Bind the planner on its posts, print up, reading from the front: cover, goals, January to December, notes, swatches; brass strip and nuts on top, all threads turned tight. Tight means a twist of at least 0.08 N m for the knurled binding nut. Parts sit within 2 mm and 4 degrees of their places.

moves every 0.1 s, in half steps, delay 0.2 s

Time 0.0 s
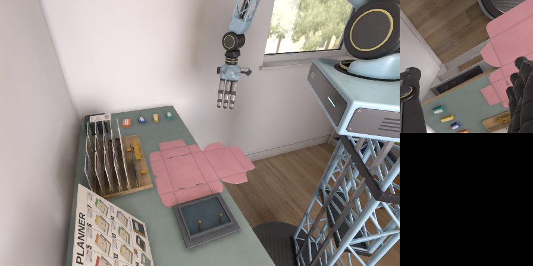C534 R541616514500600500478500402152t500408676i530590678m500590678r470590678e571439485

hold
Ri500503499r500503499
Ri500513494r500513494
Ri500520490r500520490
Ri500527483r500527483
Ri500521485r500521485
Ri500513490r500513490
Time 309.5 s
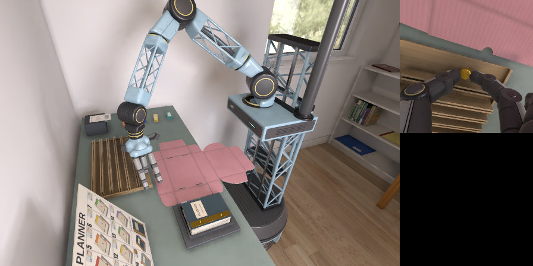C534 R440668433502600497557497418014t500478676i530618663m500516678r470618663e480520506

R535426463500456500500i500492505m500494498r500492505
R551452441502444499500i500493504m500492497r500494504e505494497
R564478427502438499500t500506498i500494503m500490496r500495503e493510480
R568492424499438498500t500507498i500493504m500489496r500494503
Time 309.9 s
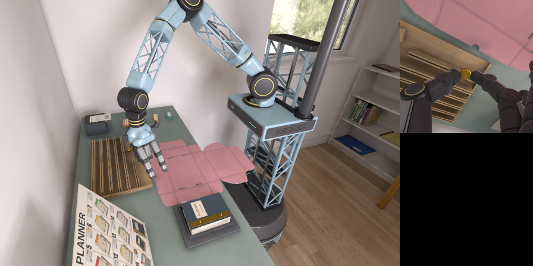C534 R445653428502600497575497434015t500478676i530607670m500516678r470608670e486512509

R573498423499438498500t500508498i500492504m500488496
R572500421500438500500t500509497i500493503m500487495r500495503
R570500423500438500500i500495502r500494503
R571500424499438498500
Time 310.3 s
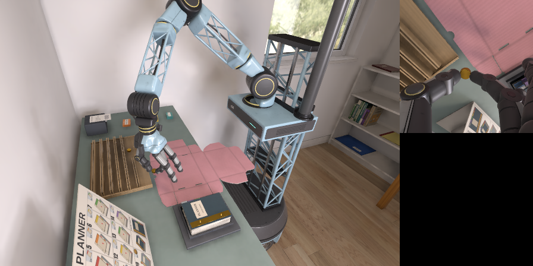C534 R461651409503600500598497480014t500478676i530598675m500516678r470601673e484515501

R570500425499438498500r500497501
R570500423499438498500i500499501r500498501e485532449
R570500423498438501500e488532445
R570500425498438501500e492532441
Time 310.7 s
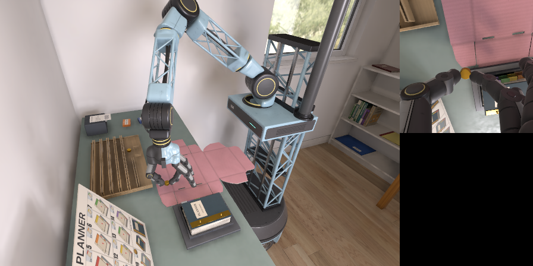C534 R476651393504600501596496527014t500478676i530595676m500516678r470596676e481521490

R571500424498440501500e496532436
R571500424500440500500
R570502425500438500500
R569508428499440498500
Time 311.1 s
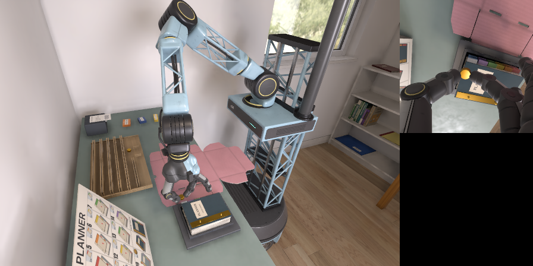C534 R490651378502600502578497562014t500478676i530595676m500516678r470595676e480526480

R552520443497452500500
R535528463497466500500
R516520484498482501500
R506508495
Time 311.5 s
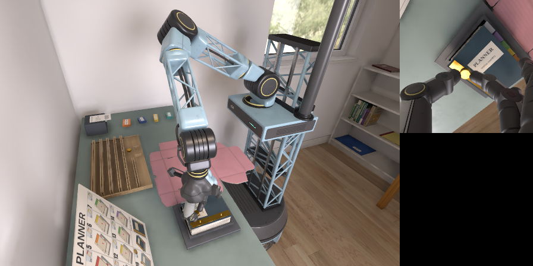C534 R502654365502600503547496588014t500478676i530595676m500516678r470595676e480534466

Rt500508497m500490496r500499500
Rt500505498m500494498
R498498501500500500500t500504499i500504498m500495499r500504498
Ri500506497m500494498r500507496
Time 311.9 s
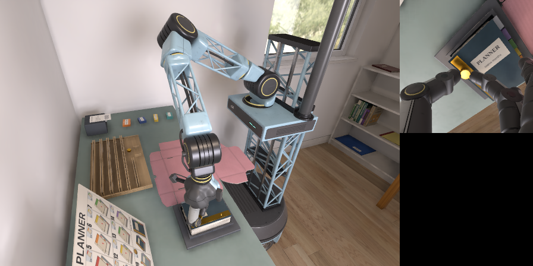C534 R504656363501600503543497590014t500478676i530595676m500516678r470594677e480536463

R500500500i500507496r500508496
R504502499i500506497r500506497
R507504500
hold
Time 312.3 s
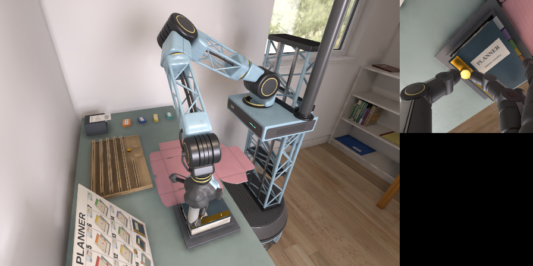C534 R504656363501600503543497590015t500478676i530601673m500516678r470601673e481536463

R501504502
R498504501
R500504500i500501499m500494498r500502499
R500504500e493512500
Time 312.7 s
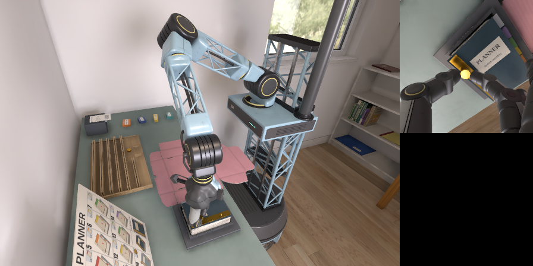C534 R504657364501600503543497590015t500478676i530604672m500516678r470603672e481536462

R500504500e493512500
R498506501e497504500
R501504502
R501504502
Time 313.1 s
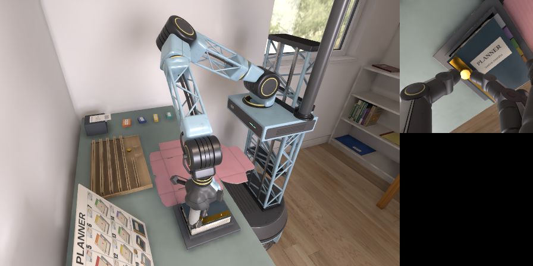C534 R504658363501600503543497590015t500478676i530605671m500516678r470605671e480538462

hold
R500498500
Ri500499501r500499500
Ri500498501r500498501
Rm500493497
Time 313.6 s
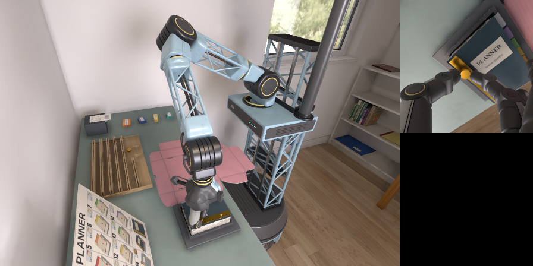C534 R504658363501600503543497590015t500478676i530604672m500517678r470604672e480537462

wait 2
R500500500500514500500i500501500m500494498r500501500
R500500500502534499500
R500500500502558499500
R499500498500578500500t500506498i500498501m500492497r500498500
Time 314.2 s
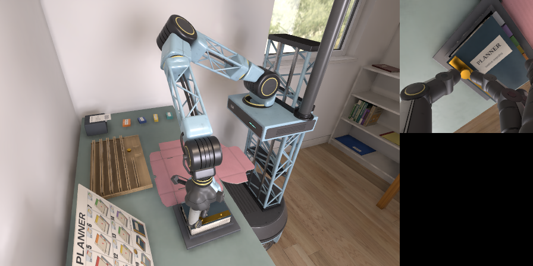C534 R504658363502600503553496585015t500478676i530604672m500517678r470604672e481536462

R499500498500588500500t500507497i500496502m500490496r500497501e523470494
R500500500500590500500i500495502m500488495r500495502
R499500498502590499500t500508497i500495503m500486495r500494503
R499500498502590499500i500495502e526470489
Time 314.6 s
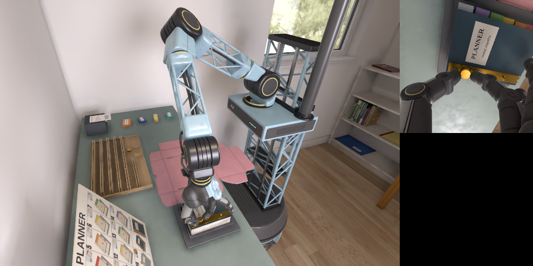C534 R504658363503600501589497545014t500479675i530601673m500517678r470602673e484532460

R497500500500592500500t500509497i500496502m500487495r500496502
R498500501500592500500
R500500500500592500500e537468486
R499500498502594499500
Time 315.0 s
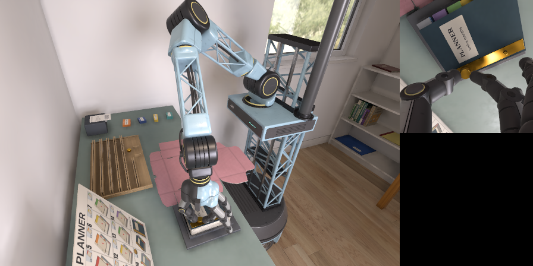C534 R504658363503600499598496479014t500479675i530596676m500516678r470596676e491524458

R498502501502594499500
R498502501501592502500
R498500501501592502500e542470480
R498502501500594500500
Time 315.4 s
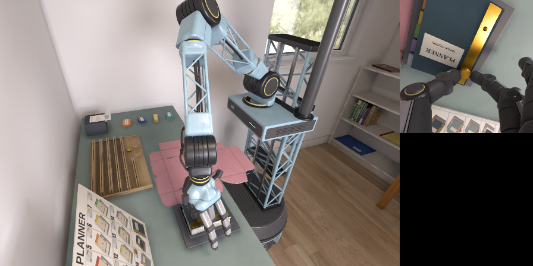C534 R503658363502600497561496421014t500479675i530595676m500516678r470595676e499517454

R498502501500594500500
R501502502500594500500
R501502502500594500500
R498502501500596500500
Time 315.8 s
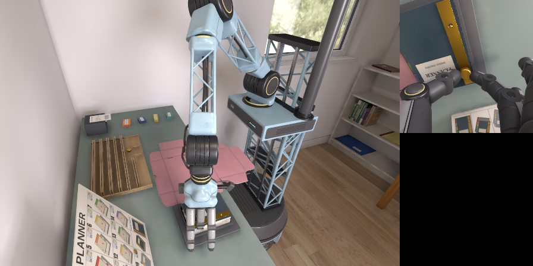C534 R503658363500600497487497401014t500479675i530595676m500516678r470595676e512510449

R500502500500598500500
R501502502501598502500
R501502502503598500500e547492473
R501504502500600500500
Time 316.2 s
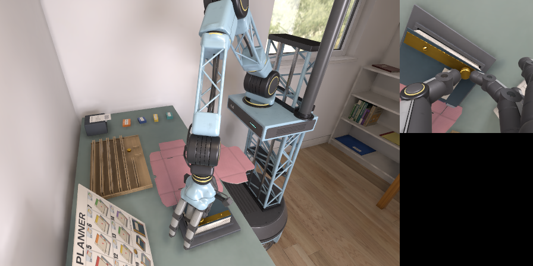C534 R503658364498600498424497435014t500478675i530595676m500516678r470595676e523506443

R501504502500602500500
R503502500501602502500
R502504499503600500500
R500504500501600502500
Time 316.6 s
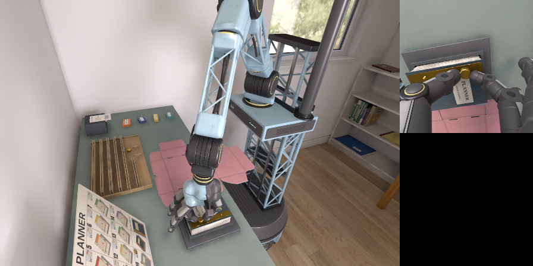C534 R503658364497600500400497505014t500478675i530595676m500516678r470595676e533504437

R500504500501598502500
R500504500501584502500e531504478
R500504500500564500500
R500504500500536500500
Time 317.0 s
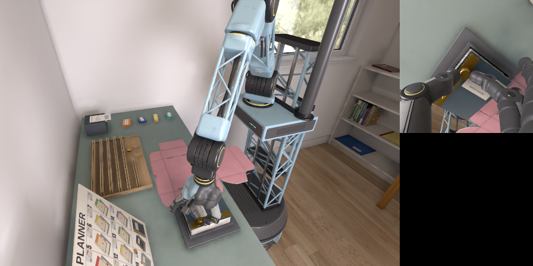C534 R504658364497600502423497563014t500478675i530595676m500516678r470595676e541504433

hold
hold
R500500500500500500500
hold
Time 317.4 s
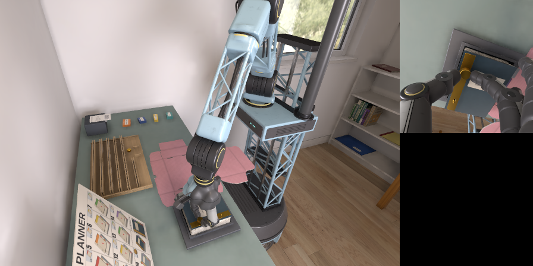C534 R504658364498600502440497580014t500479675i530595676m500516678r470595676e544505431

hold
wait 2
R500500500
hold
hold
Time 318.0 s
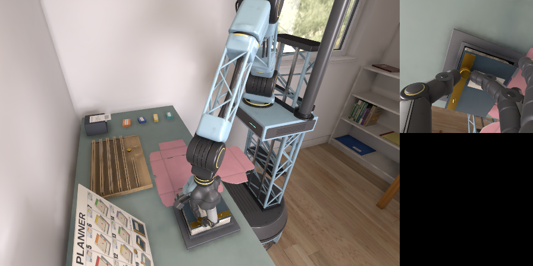C534 R504658364498600502440497580014t500479675i530595676m500516678r470595676e544504431

hold
R498502501500496500500t500505498m500492497
R498504501500488500500t500501500m500498500
R497504500501476502500t500499500m500501500
R497504500501460502500
R497504500500432500500t500499500m500501500
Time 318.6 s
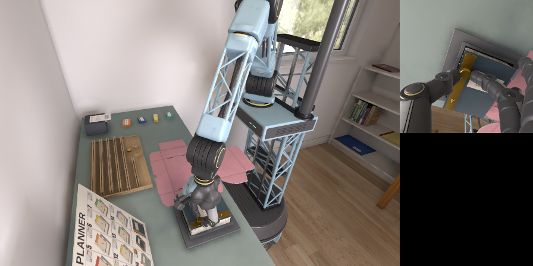C534 R504658364498600502435497576015t500478676i530595676m500517678r470595676e543505431

R498502501500408500500t500499500
R498498501500398500500t500497500m500502500
R502498499500396500500
R500498497500398500500
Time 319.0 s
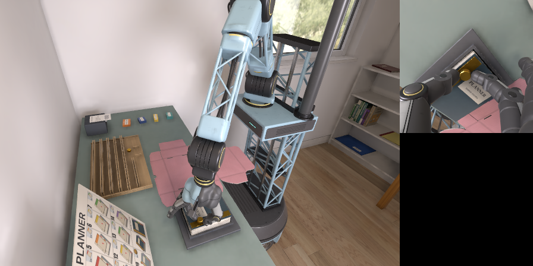C534 R504659364496600501402496521020t500476676i530595676m500519678r470595676e536504435

R499500498498398501500t500501500i500505497m500502500r500505497
R500500500498400501500i500511494m500502500r500511494e447506533
R501500502500402500500i500519489r500516491
R500500503499402498500i500519488r500515491
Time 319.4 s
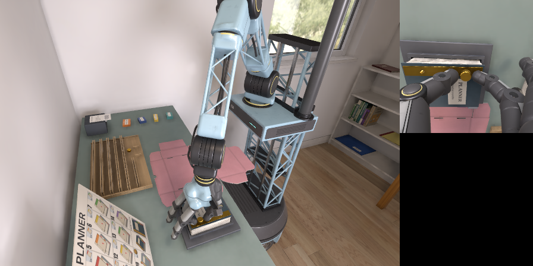C534 R504659363495600498411495455023t500475676i530598675m500521679r470598674e529505439

R500500500499404498500i500516489r500513491
R498500501499406498500i500510492r500511492
R498498501499408498500i500506495r500508494
R498500501500408500500r500506495
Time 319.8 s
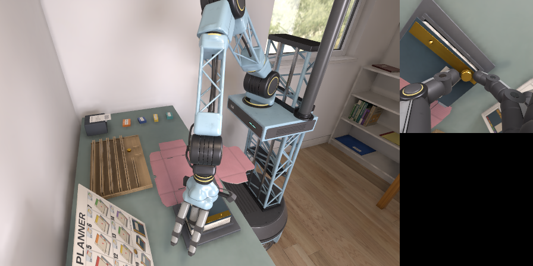C534 R504659363498600495471495404023t500476676i530621660m500522679r470618662e515508448

R500500500500408500500r500504497
R500500500499406498500e439534529
R498500501499406498500
R498500501500408500500
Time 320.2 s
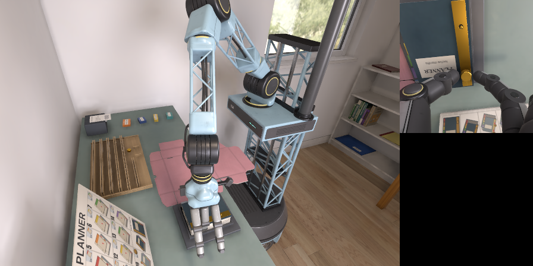C534 R504659363501600495532495405023t500476676i530624657m500522679r470624657e507512452

R500500497500408500500
R499500498500408500500e450542519
R498500501499408498500
R500500500499410498500
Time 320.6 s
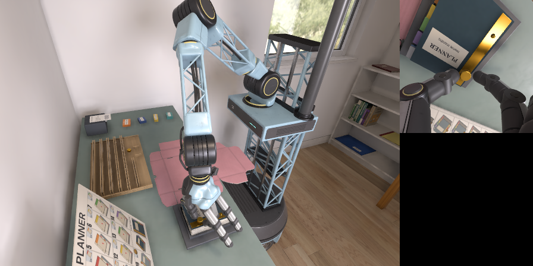C534 R504659363504600498589495456023t500476676i530624657m500522679r470625657e493522458

R502500499500410500500
R500500500498410501500
R498502501498412501500
R500500500500418500500e475538506
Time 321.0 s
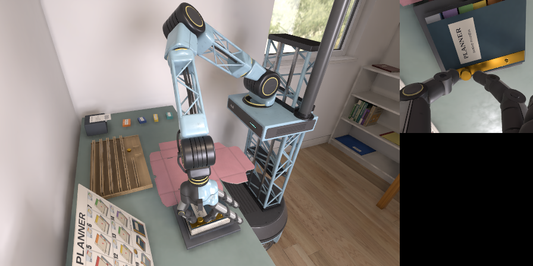C534 R504659363505600501597495522023t500476676i530624657m500522679r470625657e485530460

R502500499500428500500
R500500500500452500500
R500500500500478500500
hold
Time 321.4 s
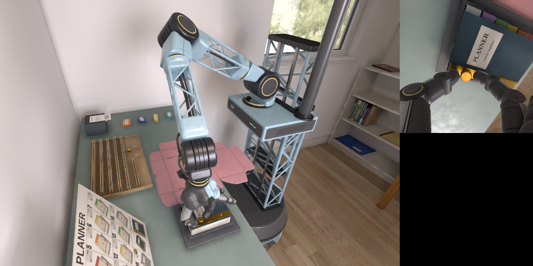C534 R503659363504600503576495565023t500476676i530624657m500522679r470625657e481535461

hold
Rm500498499
R500498500500504500500t500503500m500495499
R500500500500506500500t500504500m500494500
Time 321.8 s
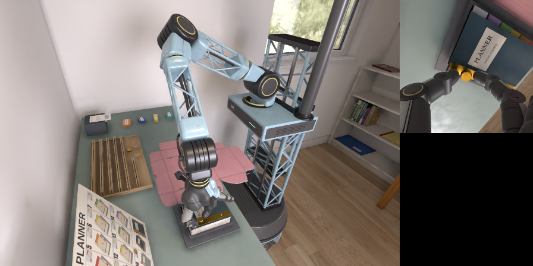C534 R503659363504600504572495569023t500476676i530624657m500522679r470625657e481536461

R501500502500508500500t500504500
R500500500500514500500t500504500m500501500
R500500500500528500500t500502499i500499501m500495498
R500500500500544500500t500505498i500496504m500490496r500496503
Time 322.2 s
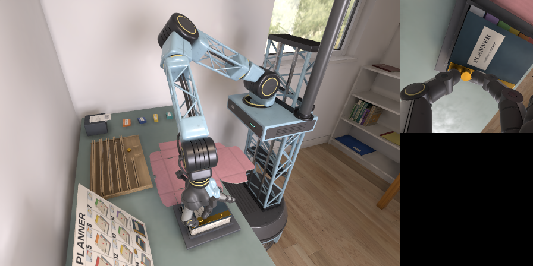C534 R504659363504600504576495565017t500478676i530624657m500519679r470625657e481536461

R501498502500566500500t500507497i500493506m500485494r500493506e515476497
R501500502500582500500i500491508r500493506
R500498500500590500500t500508497i500491507r500492506
R500498500500590500500i500493505m500487495r500492506
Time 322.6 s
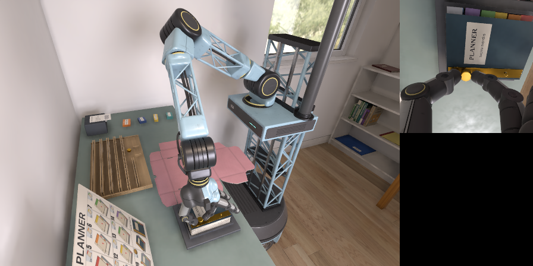C534 R504659363505600501597495523015t500479675i530617664m500517678r470619662e485530460

R500498500502590499500i500495504r500492506e533464491
R501498502502590499500i500496503r500492505
R501500502500592500500r500492505e538464488
R500498500500592500500
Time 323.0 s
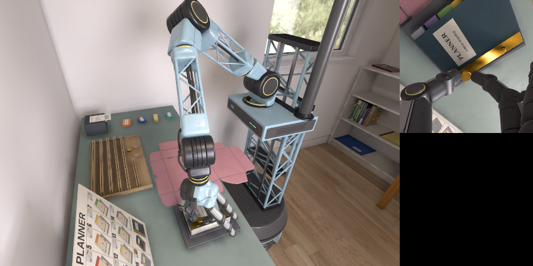C534 R504659363505600498593495465015t500479675i530611669m500517678r470611668e491524459

R500498500500590500500r500494503
R502500499500590500500
R503498500500592500500
R501500502502594499500r500496502
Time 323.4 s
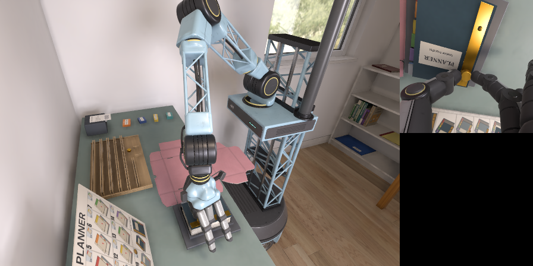C534 R504659363503600495550495414015t500479675i530608670m500517678r470602673e500516455

R501500502502594499500e550476474
R501500502501594502500r500496502
R503500500501594502500
R503500500501594502500
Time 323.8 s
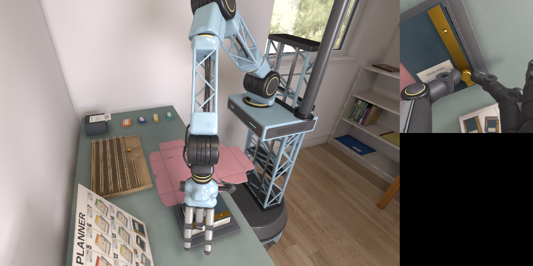C534 R504659363499600495474495404015t500479675i530608670m500517678r470597676e514508448

R500500500500594500500e549488472
R502500499500596500500
R502500499502598499500
R502500499503600500500
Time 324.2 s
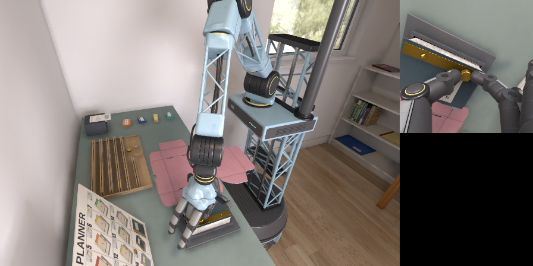C534 R504659363496600496422495437015t500479675i530608670m500517678r470596676e523506443

R500502500501602502500
R502500499501602502500
R502500499500602500500e540502474
R502502499500602500500
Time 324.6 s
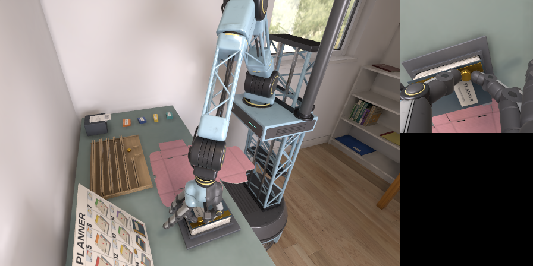C534 R504659363495600501402495517015t500479675i530608670m500517678r470596676e536505435

R500500500501602502500
R502502499503604500500
R500502500501606502500
R500500500500606500500e532510477
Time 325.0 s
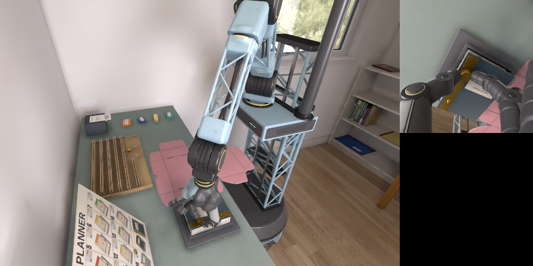C534 R504659363497600504434495575015t500479675i530608670m500518678r470596676e543505431

R502500499500592500500
R500502500500572500500
R500500500500542500500
R500500500500516500500
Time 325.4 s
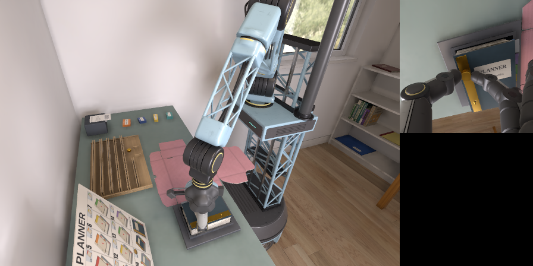C534 R504659363500600505500495600015t500480675i530608670m500518678r470596676e550507426

hold
hold
R500502500500494500500t500505499m500492498r500499500
R500500500500490500500t500501500m500499500r500499500
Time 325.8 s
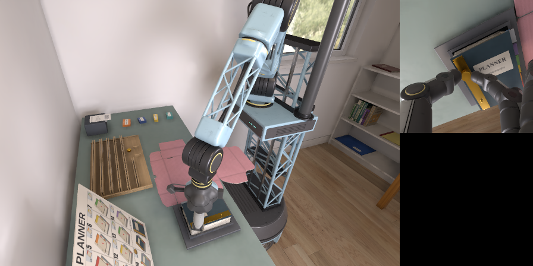C534 R504659363501600505513495599015t500480675i530608670m500518678r470596676e552508425

R502500499500478500500t500499500m500501500r500501500
R500502500500462500500r500501500
R498502501500432500500t500499499m500500499
R501500502500406500500t500498500
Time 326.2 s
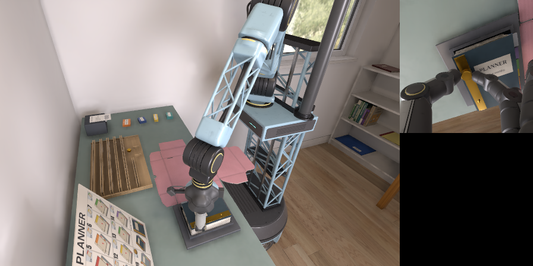C534 R504659363500600505497495600018t500479676i530608670m500520678r470596676e551507425

R501498502500396500500t500498500m500501500e460490526
R501498502500394500500m500501500
R498498501499394498500
R500500500499396498500i500504497m500501500r500507496
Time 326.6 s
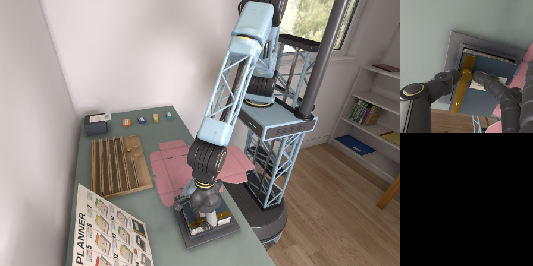C534 R504659363496600504438494578020t500477675i530608670m500521678r470596676e545506429

R500500500499398498500i500508494r500516491
R501500502500398500500t500499500i500510492m500501500r500517490
R500498503500400500500i500508494m500501500r500516489
R500498503499402498500i500506495r500512490
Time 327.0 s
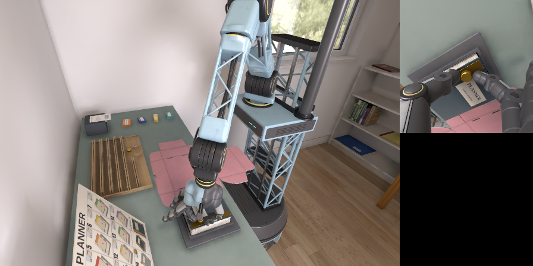C534 R504659363494600501400494502022t500476675i530612668m500522678r470610669e534505436

R498500501499402498500i500512490r500510492e441506535
R498500501499402498500
R501500502499404498500r500503497
R501500502499404498500i500503497r500501499
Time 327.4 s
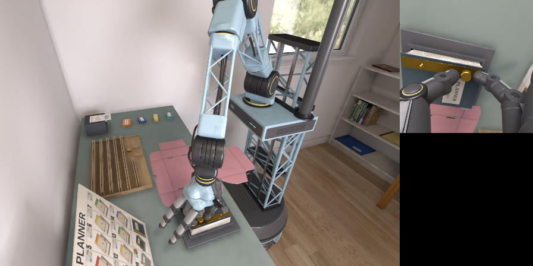C534 R504659363496600497425495434023t500476675i530621660m500522678r470624658e523506443

R498500501499406498500
R497498500499408498500
R498500501500408500500
R500500500500406500500
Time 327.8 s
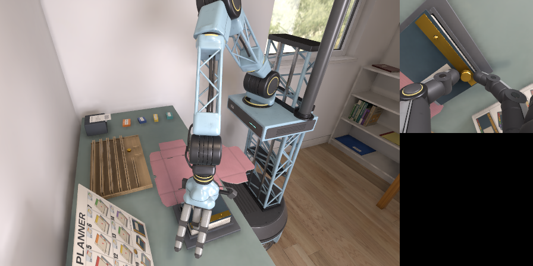C534 R504659363499600495487495401023t500476675i530624657m500522678r470625657e512509449

R500500500499406498500e439534529
R497500500499408498500
R498500501500408500500
R500500500500410500500
